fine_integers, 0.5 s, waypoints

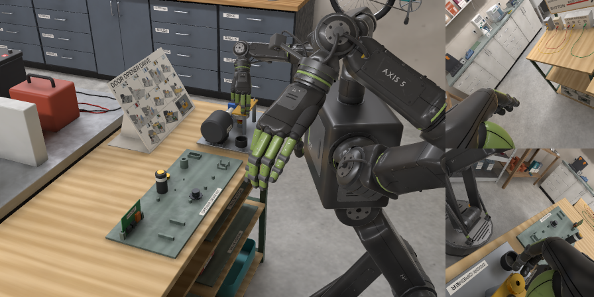R 232 -584 126, 3 0 -100, 9 100 0, 33, tips 15 23 124, 24 70 125, 6 71 126, -10 40 66, -21 39 59. L 270 415 508, 0 1 -100, -77 -64 -1, 96, tips 15 12 123, 21 -106 124, 4 -106 125, -13 -107 122, -28 -104 102. Base. Camera 385 1085 939, -3 -86 -51, -100 5 -1
23217,-58439,12563,1329,31110,33,3254,1476,2308,12437,2393,7047,12506,590,7077,12556,-1014,4009,6632,-2107,3908,5948,26965,41461,50839,-28390,13285,23,9600,1505,1197,12309,2110,-10565,12424,402,-10618,12530,-1255,-10692,12154,-2814,-10436,10223,0,0,0

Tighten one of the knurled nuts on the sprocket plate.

23290,-58382,12445,1369,31125,9,804,1531,3177,12305,2355,6597,12473,591,6454,12444,-1020,4018,6622,-2077,3896,5955,27051,41477,50851,-28372,13302,44,9600,1503,1196,12309,2112,-10564,12424,402,-10618,12530,-1257,-10691,12154,-2816,-10435,10223,1,0,2
